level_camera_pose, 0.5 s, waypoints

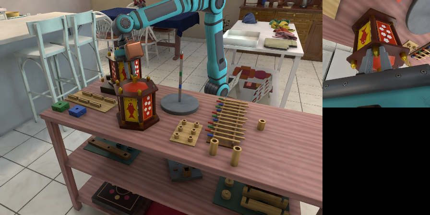R -139 393 944, 15 91 -38, 93 0 37, 17. Camera 1336, 0 51 86, 100 0 0
R465598486515591462593500537017

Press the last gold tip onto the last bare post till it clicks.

R465596486515591462593500537032
